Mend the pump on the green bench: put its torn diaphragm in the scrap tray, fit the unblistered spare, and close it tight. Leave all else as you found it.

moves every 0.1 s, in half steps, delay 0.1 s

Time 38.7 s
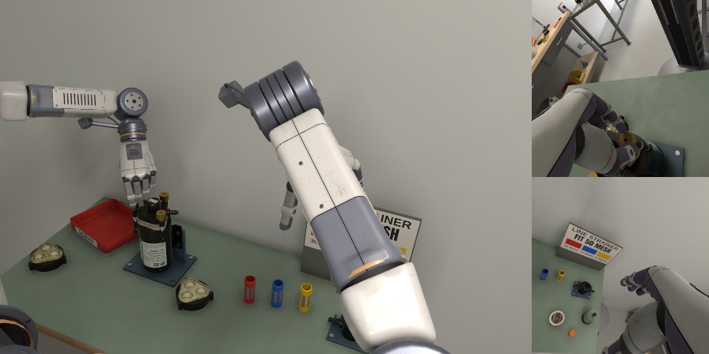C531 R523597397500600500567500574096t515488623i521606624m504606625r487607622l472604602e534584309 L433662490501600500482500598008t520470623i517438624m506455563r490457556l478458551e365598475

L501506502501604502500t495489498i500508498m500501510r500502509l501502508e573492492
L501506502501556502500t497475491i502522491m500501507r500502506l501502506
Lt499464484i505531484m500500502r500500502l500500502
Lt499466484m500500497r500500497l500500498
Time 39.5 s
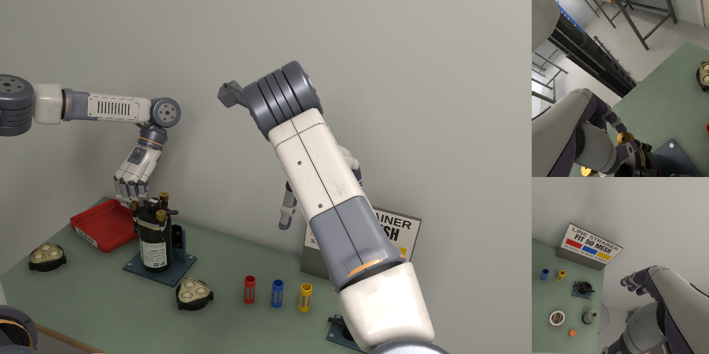C531 R523597397500600500567500574096t515488623i521606624m504606625r487607622l472604602e534584309 L432663490500600499549501587005t521468624i516440624m507456566r490459559l479459554e380598474

L502502499503454500500t497477491i503521491m500499498r500499498l500499498
L502502499503410500500t497480493i504518493
L502502499500384500500t496481494i503517494m500499499r500499499e415504505
L502502499500376500500t497482494i503516494
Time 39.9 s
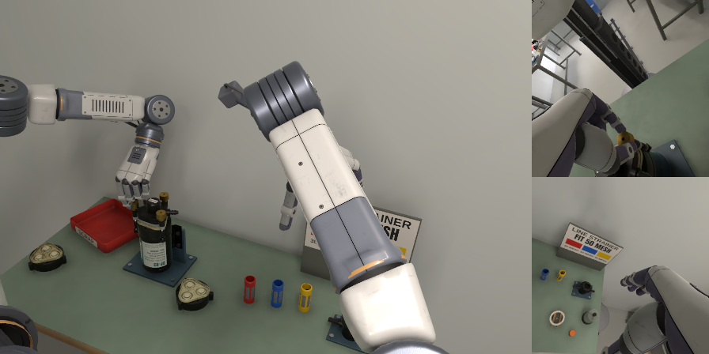C531 R523597397500600500567500574096t515488623i521606624m504606625r487607622l472604602e534584309 L432663490500600500524500597006t520468624i516439624m507455563r490458556l478458551e375599474

L503502500500376500500
L503502500502376499500e382492486
L503504500502376499500
L501502502502378499500
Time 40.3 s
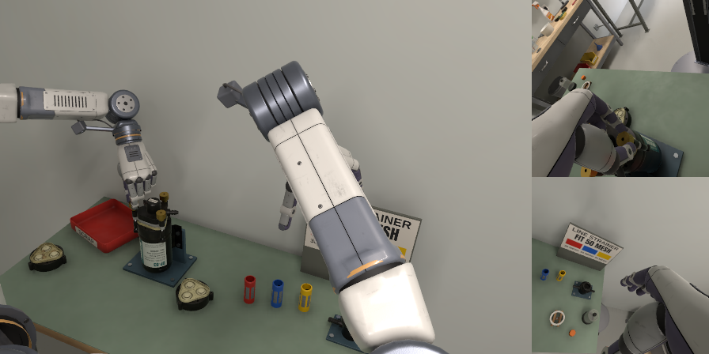C531 R523596397500600500567500574096t515488623i521606624m504606625r487607622l472604602e534584309 L433663490499600500445500583007t518469624i516439624m507455563r490457556l478458551e354598474

L501502502499390498500e418482475
L502504503500402500500
L501504502502412499500t501484495i502513496e457470482
L500502503502420499500t501482494i502515495
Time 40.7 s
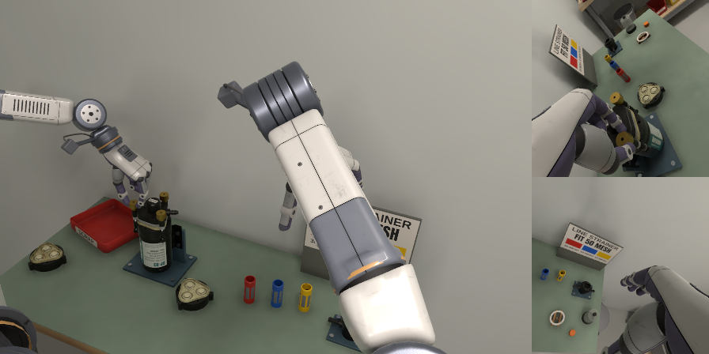C531 R523597397500600500567500574096t515488623i521606624m504606625r487607622l472604602e534585309 L433663490499600500403499523007t517469624i516439624m507455563r490457556l478458551e338595469

L500504503502428499500
L500504503500430500500i502516494e489502495
L500504500500428500500e492524499
L498504501500422500500
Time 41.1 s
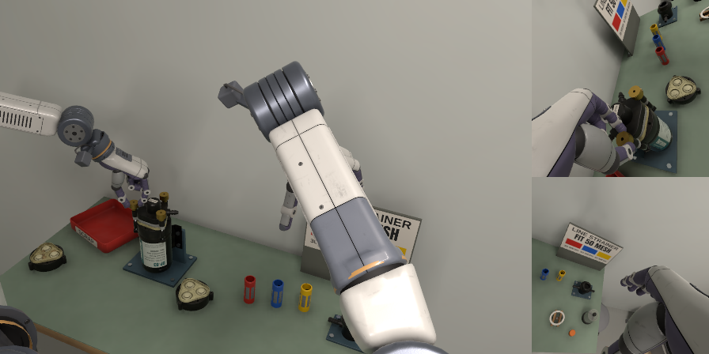C531 R523596397500600500567500574096t515488623i521606624m504606625r487607622l472604602e534584309 L433663490500600500404500472006t518468624i516438625m507455563r490457556l478458551e333591467

L500504503500418500500
L498502504501408502500
L500502503501398502500
L498504504501388502500
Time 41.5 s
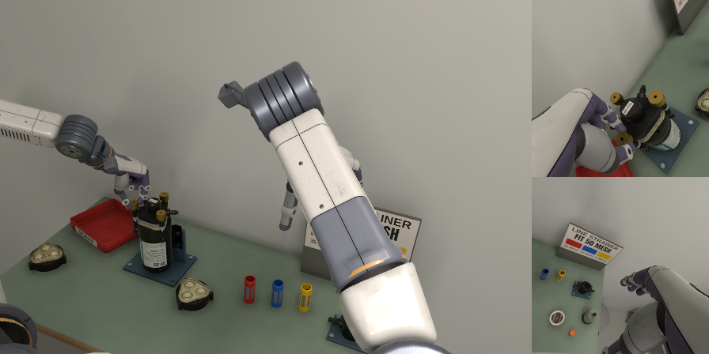C531 R523597397500600500567500574096t515488623i521606624m504606625r487607622l472604602e534584309 L433663490500600499432500426006t517468624i516438624m507455563r490457556l478458551e335594468

L497504502500382500500
L497502502498378501500e611500524
L497502500500378503500
L497502500500378503500e609506511
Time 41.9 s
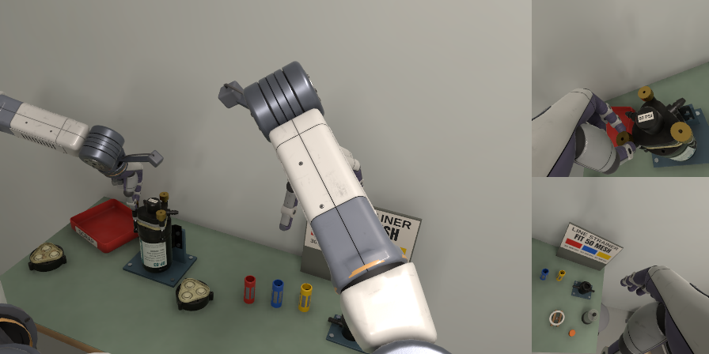C531 R523597397500600500567500574096t515488623i521606624m504606625r487607622l472604602e534584309 L433663490502600500503500400006t518468624i516438624m507455563r490457556l478458551e352595473

L499504498500376503500t501483494e604504504
L498504497498376504500e601478496
L498504497497378502500e593456489
L499500498498402501500e572454487
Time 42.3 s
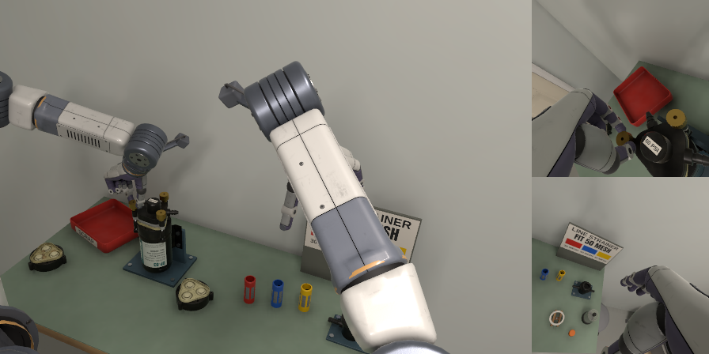C531 R523596397500600500567500574096t515488623i521606624m504606625r487607622l472604602e534584309 L433663491501600500576500435006t519468624i516438624m507455563r490457556l478458551e372594474

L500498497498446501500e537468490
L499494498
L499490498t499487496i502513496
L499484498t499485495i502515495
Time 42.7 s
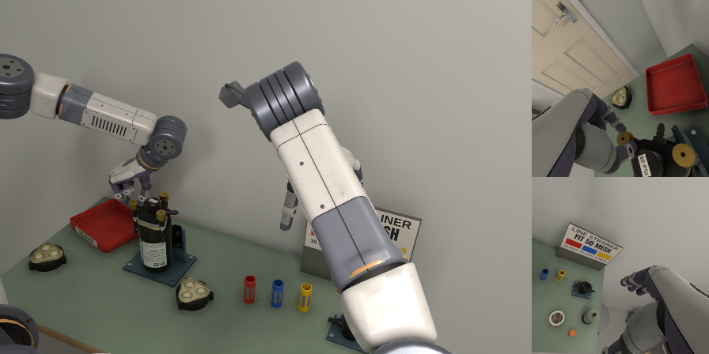C531 R523597397500600500567500574096t515488623i521606624m504606625r487607622l472604602e534584309 L433662490500600500597500474006t520468624i516438624m507455563r490457556l478458551e381587473

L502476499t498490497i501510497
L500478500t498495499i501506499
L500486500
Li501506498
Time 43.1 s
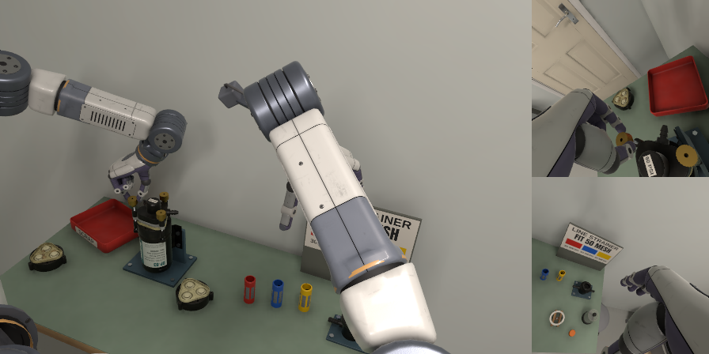C531 R523597397500600500567500574096t515488623i521606624m504606625r487607622l472604602e534584309 L433659490500600500596500474006t518468624i515438625m507455563r490457556l478458551e381586472

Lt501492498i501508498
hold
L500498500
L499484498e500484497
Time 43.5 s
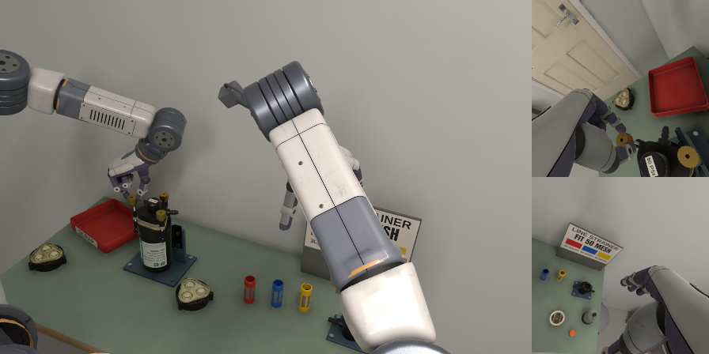C531 R523597397500600500567500574096t515488623i521606624m504606625r487607622l472604602e534584309 L433658490500600500596500474006t519468624i515438625m507455563r490457556l478458551e381585472

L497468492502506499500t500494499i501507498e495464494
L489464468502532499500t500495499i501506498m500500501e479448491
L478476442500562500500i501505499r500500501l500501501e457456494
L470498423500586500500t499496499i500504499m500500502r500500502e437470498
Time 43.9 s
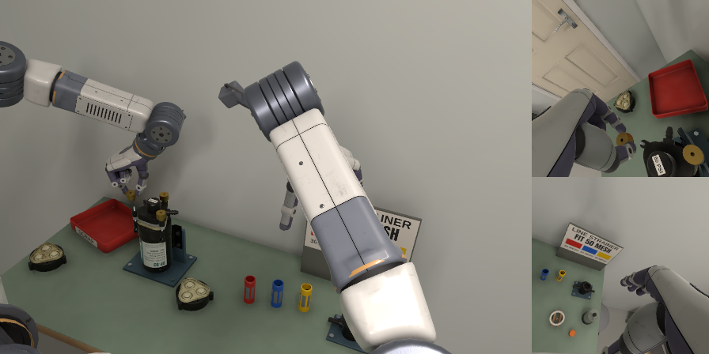C531 R523597398500600500567500574096t515488623i521606624m504606625r487607622l472604602e534584309 L432654488500600500594500466006t519468624i515438625m507455563r490457556l478458551e379580471

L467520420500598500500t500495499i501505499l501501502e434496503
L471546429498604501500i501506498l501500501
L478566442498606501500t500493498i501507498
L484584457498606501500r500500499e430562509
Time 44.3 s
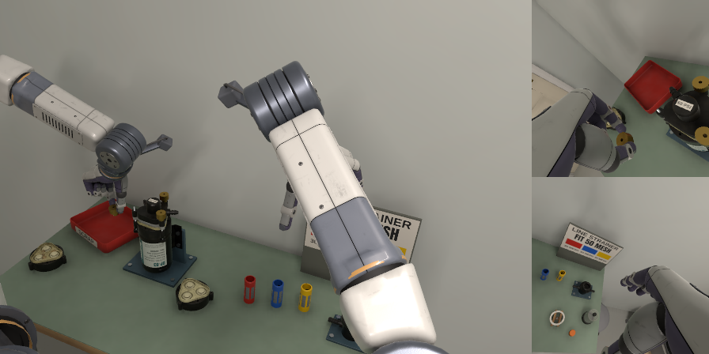C531 R523596397500600500567500574096t515488623i521606624m504606625r487607622l472604602e534584309 L426656474500600500556500417007t519468624i516438625m507455565r490457558l479459553e367577472

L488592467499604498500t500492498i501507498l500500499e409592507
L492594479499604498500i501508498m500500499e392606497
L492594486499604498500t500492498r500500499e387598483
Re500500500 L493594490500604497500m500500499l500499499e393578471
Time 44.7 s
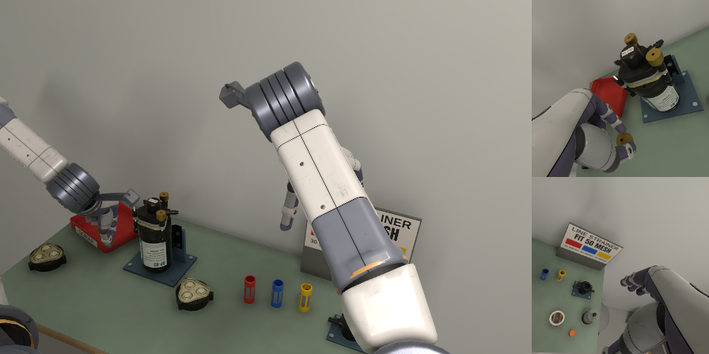C531 R523597397500600500567500574096t515488623i521606624m504606625r487607622l472604602e534584309 L424674466500600499487499401006t519468624i515438625m507455564r490457557l478459552e350593473

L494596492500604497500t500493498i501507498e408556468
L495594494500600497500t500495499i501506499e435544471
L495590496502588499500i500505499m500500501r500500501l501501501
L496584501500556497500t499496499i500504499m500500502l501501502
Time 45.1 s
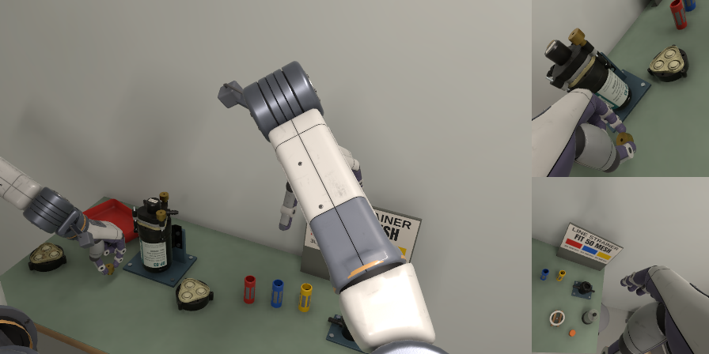C531 R523597397500600500567500574096t515488623i521606624m504606625r487607622l472604602e534584309 L423692464499600499426499433006t519468624i515438625m507455564r490457557l478458551e333605468

L498578501499524498500t498497499i500503499m500501503r500501502
L498560501t498498499m500501504r500501503l500501502
L500540500i500502499m500500502r500501502
L500518503502496499500t501499500i500501500m500499499r500500499l500500499
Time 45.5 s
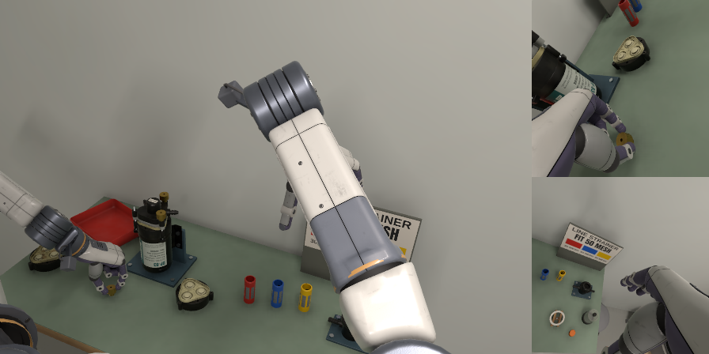C531 R523597397500600500567500574096t515488623i521606624m504606625r487607622l472604602e534584309 L422707463500600499411499454006t517468624i515437626m507456567r490458559l479459553e334610467

Lt501501500i500499500m500500498
L500502503500496500500t501503500i500497500m500500498
Lt501505500i500495500r500499499
Lt499505500m500500502r500500502l500501503
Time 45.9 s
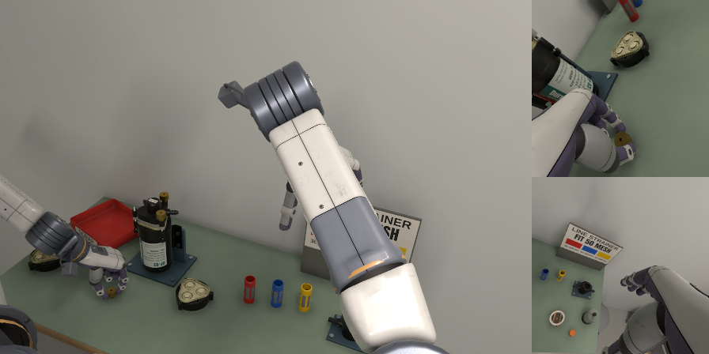C531 R523597397500600500567500574096t515488623i521606624m504606625r487607622l472604602e534584309 L422709463500600500412500452009t518470624i515436625m507456565r490458558l478459552e335612467

Lt498503500m499500504r500500504l500501504
Lm499500506l500501503
L499490498t498501500m500500505r499500503
L500472500m500500505l501500502
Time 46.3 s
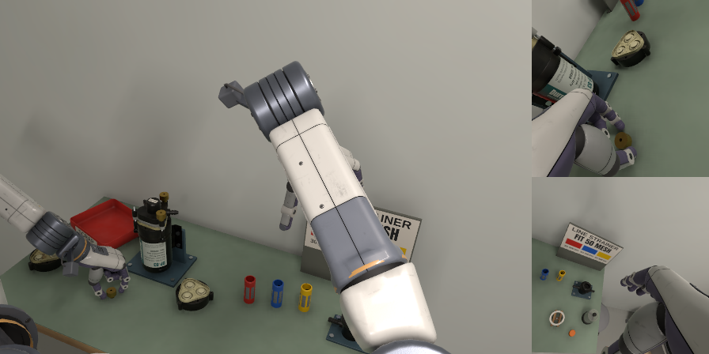C531 R523597397500600500567500574096t515488623i521606624m504606625r487607622l472604602e534584309 L422709464500600500412500452015t517474624i515431626m506456569r490458562l478461556e335612467

L501444502500502500500m500500502r500500502l500500503
L503416500500504500500m500500502r500500502l500500502
L503410500500518500500l500500502
L503422500500536500500r500501501l501500501
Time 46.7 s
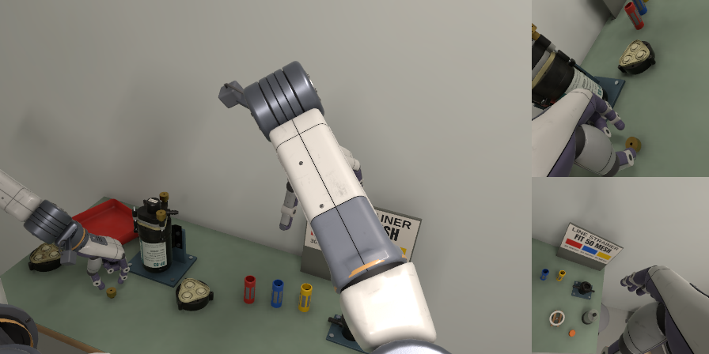C531 R523597397500600500567500574096t515488623i521606624m504606625r487607622l472604602e534584309 L422700464500600500412500453016t515475624i515431626m506457573r490458564l478461559e331607466

L502438503500550500500
L505444504498556501500r500501501
L506446505500556500500
L506446505500554500500e498474497
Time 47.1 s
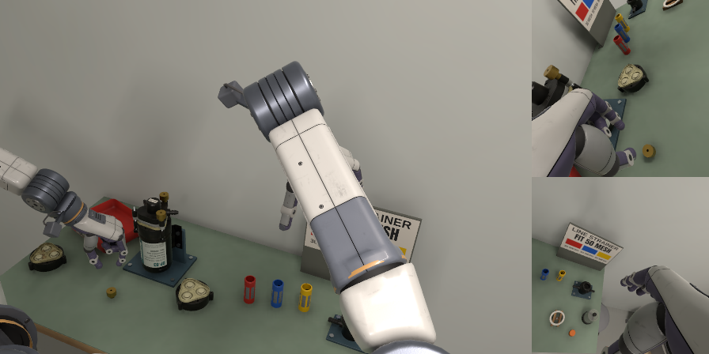C531 R523597397500600500567500574096t515488623i521606624m504606625r487607622l472604602e534584309 L423686464500600500402500480016t515475624i515431626m506457574r490459565l479461559e327599464

L505448504500552500500e495494496
L504450502498554501500e496510498
L507444503498560501500e506516505
L512428506498578501500e525512514
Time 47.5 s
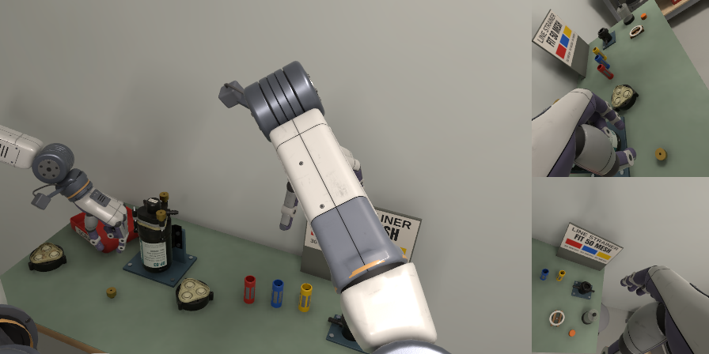C531 R523597397500600500567500574096t515488623i521606624m504606625r487607622l472604602e534584309 L424676465500600500401500516016t515475624i515431626m506457574r490460566l479461559e326596464

L520410510499594498500e550498525
L533406518499606498500e590488539
L547410528500612500500e626478545
L566438541498614501500e668478545
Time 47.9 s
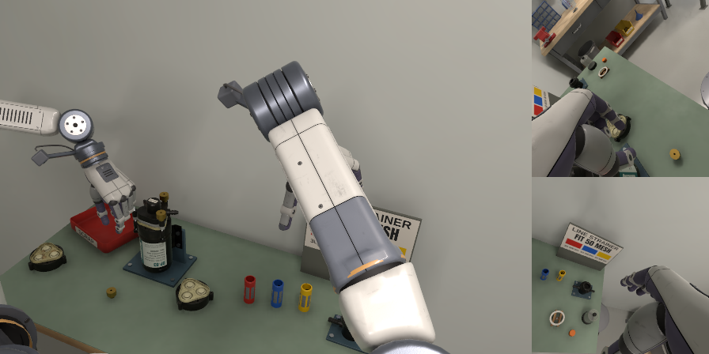C531 R523596397500600500567500574096t515488623i521606624m504606625r487607622l472604602e534584309 L427660467500600500427500568016t515475624i515431626m506457574r490460566l479461559e334596468

L581468550500612503500e690488531
L585500552500604503500e696498512
L578520550501596502500e687506493
L558528540501576502500e646506481
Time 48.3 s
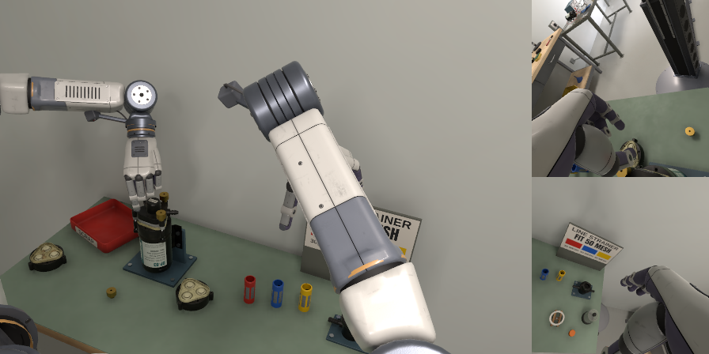C531 R523597397500600500567500574096t515488623i521606624m504606625r487607622l472604602e534584309 L441651476501600499492501600016t515475624i515431626m506457574r490460566l479461559e368594474

L538522525503552500500
L517514513504526502500
hold
hold
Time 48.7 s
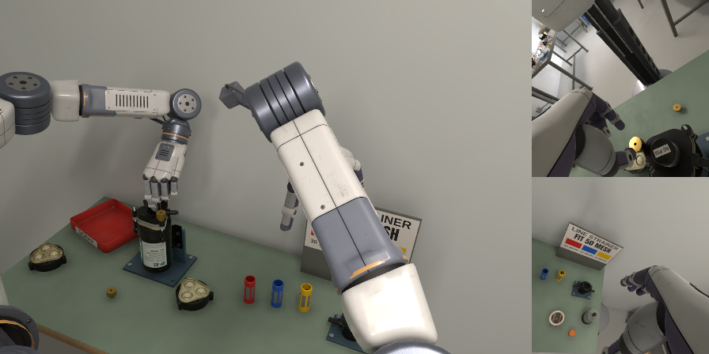C531 R523597397500600500567500574096t515488623i521606624m504606625r487607622l472604602e534584309 L450655482500600499531501595016t515475624i515431626m506457574r490460566l479461559e390595471

hold
L500502500500500500500
L500514500
L500528500
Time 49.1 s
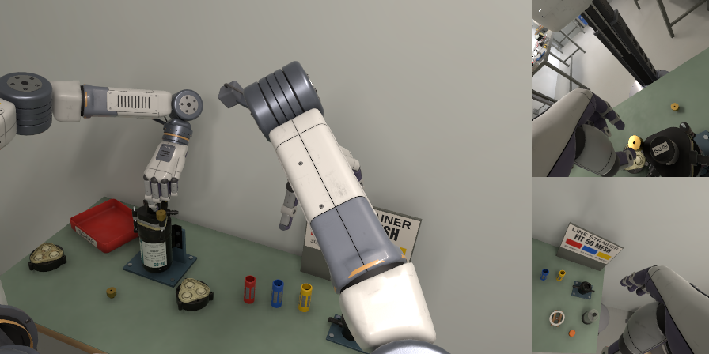C531 R523597397500600500567500574096t515488623i521606624m504606625r487607622l472604602e534584309 L450656482500600500531500595016t515475624i515431626m506457574r490460566l479461559e390595471

L500538500
L501536502
L501526502
L500514500t500495500i500506500
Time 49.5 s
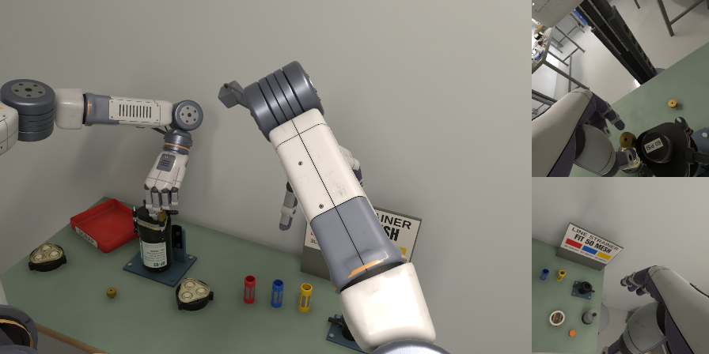C531 R523597397500600500567500574096t515488623i521606624m504606625r487607622l472604602e534584309 L450662482500600500531500595016t515475624i515431626m506457574r490460566l479461559e391599471

L499506498502498499500
Lt499495500i500506500
L500500500500498500500t499500500i500502500
Lt501486496i502515495m500500499r500500499l500500499
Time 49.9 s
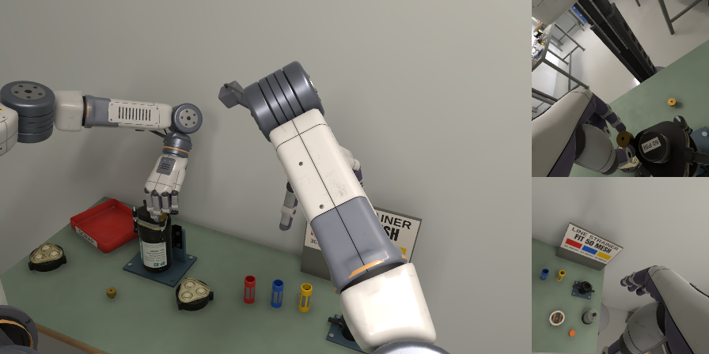C531 R523597397500600500567500574096t515488623i521606624m504606625r487607622l472604602e534584309 L450664482500600500531499595010t515471625i515437626m506456574r490460566l479461559e390600471

Lt503473489i505527488m500500497r500500497l500500497
Lt504468486i506531484l501500497
Lt504470487i506530486m500500497r500500497
L500498500500474500500t503469487i506530485m500500497r500500497l501499498
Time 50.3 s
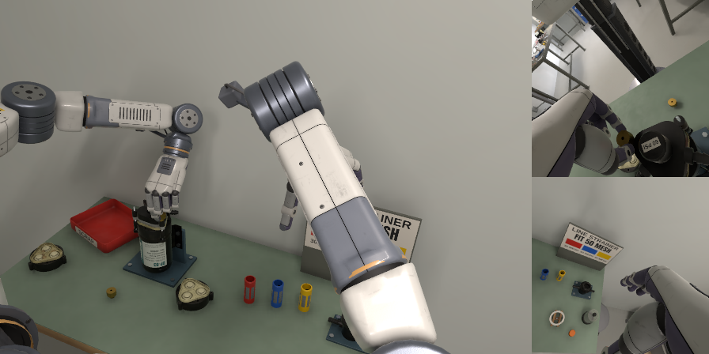C531 R523597397500600500567500574096t515488623i521606624m504606625r487607622l472604602e534584309 L450664482500600500530500595006t515469624i516439625m507456571r490460563l479461557e391600471

Re500500500 L500498500500430500500t503470487i505530486m500500497l500500498e442494515
L500498500502396499500t503472489i505527488m500500497r500500497l500500498
Re500500500 L500498500500382500500t503475490i504525489m500500497l500500498e386488516
L500498500500378500500t505478492i503523491m500500497r500499497l500499498
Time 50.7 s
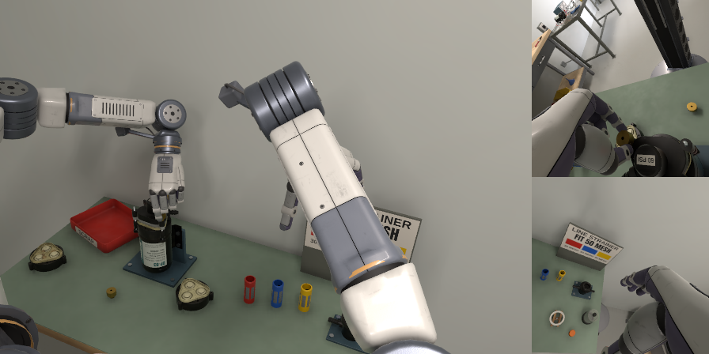C531 R523597397500600500567500574096t515488623i521606624m504606625r487607622l472604602e534584309 L450664482499600501482499598006t513469624i517439625m507456568r490460560l479461554e381599474

L500500500499376498500t505479493i503521492m500500497l500499498e380480500
L500500500500384497500t506481493i500520492m500500497r500499498l500499498
L499498498500394497500t508482494i498518493m500499498r500499498
L500498500502404499500t505486496i501514495r500499499e443460489
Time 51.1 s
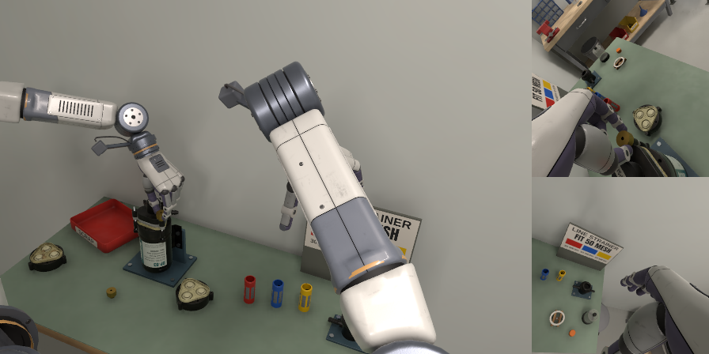C531 R523597397500600500567500574096t515488623i521606624m504606625r487607622l472604602e534584309 L450664482499600500417499555007t514469624i515439625m507456564r490459557l478459552e359596474

L501500502500418500500t500494499i502506499m500500501
L500500500500432500500t497500500i502500500r500501501l500500501e490438490
L500500500500440500500
L500500500500442500500
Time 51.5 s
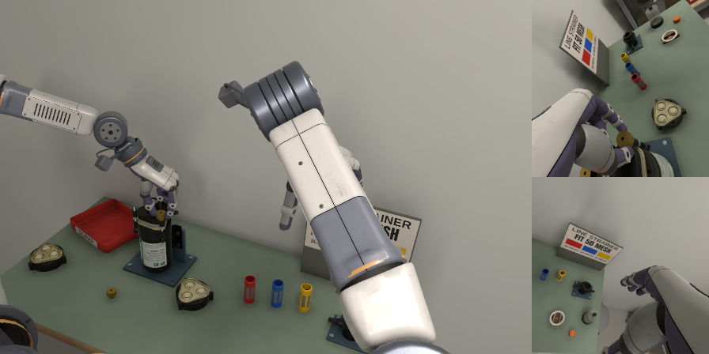C531 R523597397500600500567500574096t515488623i521606624m504606625r487607622l472604602e534584309 L450664482500600500400500505009t512471624i517438626m507456564r490459557l478459552e352587472

L500500500500442500500i501502500e508466494
L500500500500442500500e497498500
L500500500500442500500t502498499e494526505
L500500503500442500500i500503499e493540507
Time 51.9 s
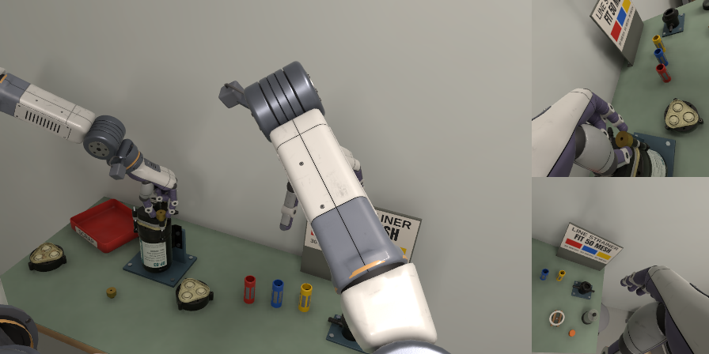C531 R523597397500600500567500574096t515488623i521606624m504606625r487607622l472604602e534584309 L450664481500600500406499467009t511471624i518437626m507456564r490459557l478459552e353580471

L500500503500430500500t501498500e503552510
L499500506500406500500t501498500
L498500504500386500500t503497500i498506498m499501510r500501508l501502507
L500500503503378500500t503492498i499511496m500501507r500500506l501502505
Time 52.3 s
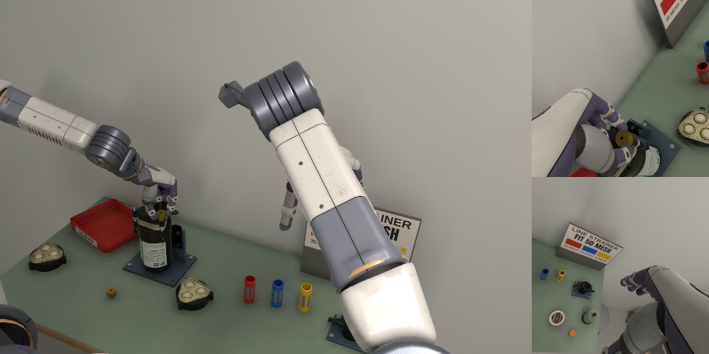C531 R523597397500600500567500574096t515488623i521606624m504606625r487607622l472604602e534584309 L450664482500600499436499424008t513470624i518437626m507456565r490459558l478459552e354588473

L500500503501378502500t502487497i500516495m500500501r500499501l501500501
L498500501501378502500t500490497i501512496m500500497r500500497e614504497
L497500500501378502500t499493498i501508498m500500497r500500497l501499498e609498491
L496500498501378502500t499496499i501506499m500500497r500500497l500500498e603502485
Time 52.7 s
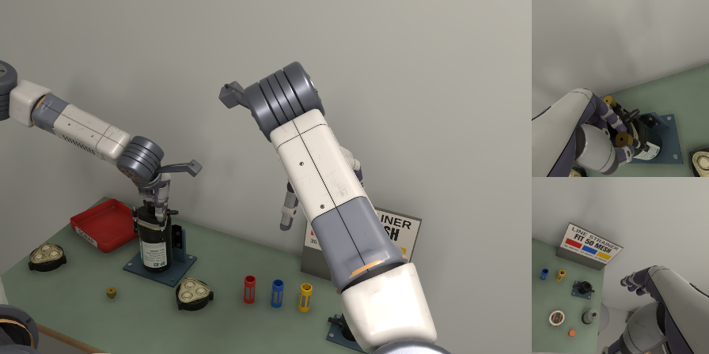C531 R523597397500600500567500574096t515488623i521606624m504606625r487607622l472604602e534584309 L451664482501600499512499401007t514470624i516439625m506457569r490460561l479460555e373590474

L496500498501376502500t499496499i500505499l500499498
L496500498498378501500i500506498m500499498r499499499e584504479
L498500497498400501500t499498500i500504499m500499500r500499500e565482478
L498498497500444500500t500499500i500501500m500500501r500500501l500501501
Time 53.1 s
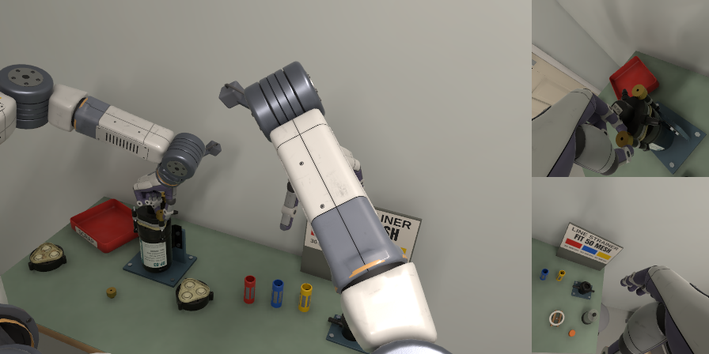C531 R523597398500600500567500574096t515488623i521606624m504606625r487607622l472604602e534584309 L450664482500600500581500442008t514470624i516438626m506456566r490459558l479459553e391591471

L499496498500504500500t500502500i500498500
L499496498500564500500t500504500i500497500e472474505
L500492500500604500500
L500490500500620500500t500501500
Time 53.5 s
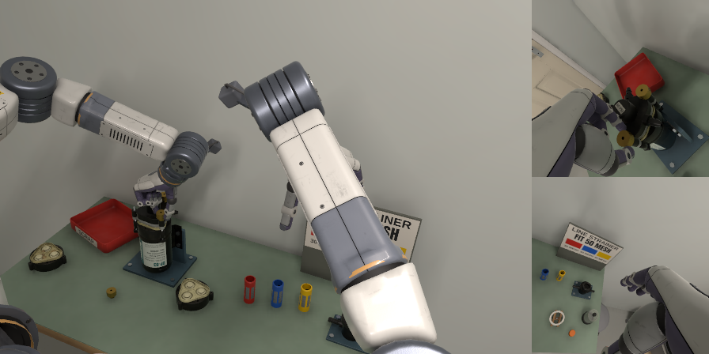C531 R523597397500600500567500574096t515488623i521606624m504606625r487607622l472604602e534584309 L450663482500600500574500433012t514473624i516435626m507456567r490459559l478460554e394587469

L498494501499622498500i500498500m500500501r500500501l501500501e409470514
L498496501499624498500t501499500m500500502r500500502l501501502
L500496500500622500500i499499499m500499504l501501503
L502498499500622500500t501500500r500500502e386500506
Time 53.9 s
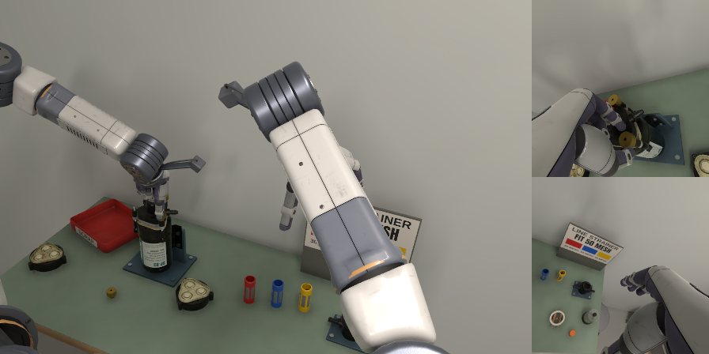C531 R523597397500600500567500574096t515488623i521606624m504606625r487607622l472604602e534584309 L450662482500600499500499400013t514473624i516433626m507456568r490459561l479461556e377581472

L500500500499618498500m500500502r500500502l500500502e388520502
L500500500499612498500m500500502r500500502l500500502
L498500501499604498500i500501500m500500502r500500502
L500498503500588497500m500500502r500500502l500500502
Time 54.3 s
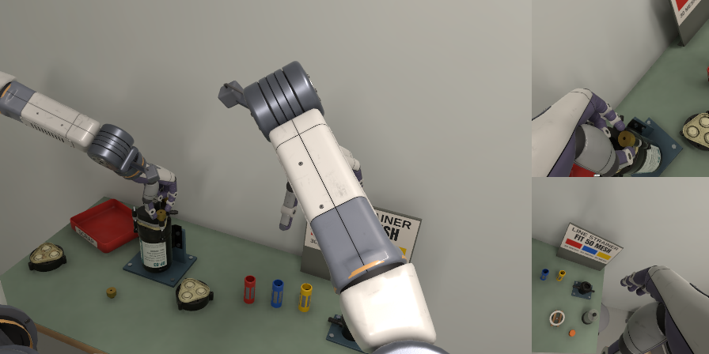C531 R523596397500600500567500574096t515488623i521606624m504606625r487607622l472604602e534584309 L450662482499600500429499429014t515473624i515433625m507456572r491459564l479461558e357584473

L501498502499574498500
L501500502499568498500m500500502r500500502
L501500502499566498500e488520501
L500500503499566498500e488540504
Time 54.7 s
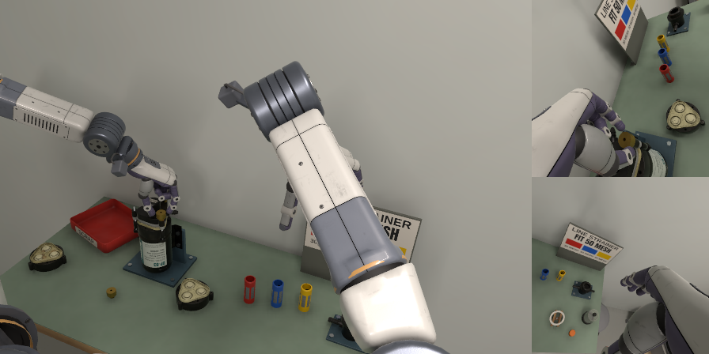C531 R523597397500600500567500574096t515488623i521606624m504606625r487607622l472604602e534584309 L450662482499600500404499473013t515473624i515433625m507456574r491459566l479461560e350585472

L500500503500568500500
L500500503500568500500
L502500499500576500500
L500500497499588498500
